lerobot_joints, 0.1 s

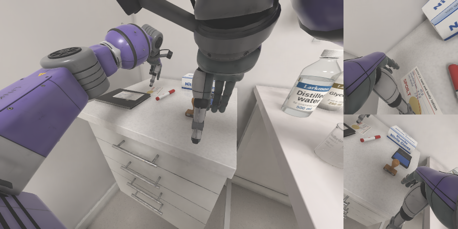R joints 154 11 -71 112 -94 110 -82, 427 64 969, -3 0 -100, 100 0 -3, 96, tips 15 -12 123, 21 106 124, 4 106 125, -13 107 122. L joints -34 147 88 40 67 -74 20, 750 399 921, -6 24 -97, -95 -30 -2, 75, tips 15 14 122, 19 -108 123, 6 -43 74, -10 -40 66. Torso joints 195. Camera 229 39 1094, 76 37 -53, 44 -90 0
{"right_j1.pos": 153.7, "right_j2.pos": 10.7, "right_j3.pos": -70.6, "right_j4.pos": 111.6, "right_j5.pos": -94.4, "right_j6.pos": 110.0, "right_j7.pos": -81.7, "right_grip.pos": 100, "right_thumb_x.pos": 14.9, "right_thumb_y.pos": -12.0, "right_thumb_z.pos": 123.1, "right_index_x.pos": 21.1, "right_index_y.pos": 105.6, "right_index_z.pos": 124.2, "right_middle_x.pos": 3.9, "right_middle_y.pos": 106.3, "right_middle_z.pos": 125.3, "right_ring_x.pos": -12.6, "right_ring_y.pos": 106.7, "right_ring_z.pos": 121.6, "left_j1.pos": -33.9, "left_j2.pos": 146.8, "left_j3.pos": 88.2, "left_j4.pos": 39.8, "left_j5.pos": 66.6, "left_j6.pos": -74.4, "left_j7.pos": 19.7, "left_grip.pos": 78, "left_thumb_x.pos": 14.9, "left_thumb_y.pos": 14.2, "left_thumb_z.pos": 122.3, "left_index_x.pos": 18.6, "left_index_y.pos": -107.9, "left_index_z.pos": 123.2, "left_middle_x.pos": 5.8, "left_middle_y.pos": -43.3, "left_middle_z.pos": 74.5, "left_ring_x.pos": -10.4, "left_ring_y.pos": -40.1, "left_ring_z.pos": 65.9, "t1.pos": 194.9}

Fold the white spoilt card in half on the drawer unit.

{"right_j1.pos": 153.7, "right_j2.pos": 10.7, "right_j3.pos": -70.6, "right_j4.pos": 111.6, "right_j5.pos": -94.4, "right_j6.pos": 110.0, "right_j7.pos": -81.7, "right_grip.pos": 100, "right_thumb_x.pos": 14.9, "right_thumb_y.pos": -12.0, "right_thumb_z.pos": 123.1, "right_index_x.pos": 21.1, "right_index_y.pos": 105.6, "right_index_z.pos": 124.2, "right_middle_x.pos": 3.9, "right_middle_y.pos": 106.3, "right_middle_z.pos": 125.3, "right_ring_x.pos": -12.6, "right_ring_y.pos": 106.7, "right_ring_z.pos": 121.6, "left_j1.pos": -33.9, "left_j2.pos": 146.8, "left_j3.pos": 88.2, "left_j4.pos": 39.8, "left_j5.pos": 66.6, "left_j6.pos": -74.4, "left_j7.pos": 19.7, "left_grip.pos": 80, "left_thumb_x.pos": 14.9, "left_thumb_y.pos": 15.8, "left_thumb_z.pos": 122.3, "left_index_x.pos": 22.0, "left_index_y.pos": -110.0, "left_index_z.pos": 122.6, "left_middle_x.pos": 6.0, "left_middle_y.pos": -43.5, "left_middle_z.pos": 75.3, "left_ring_x.pos": -10.0, "left_ring_y.pos": -39.8, "left_ring_z.pos": 66.7, "t1.pos": 194.9}
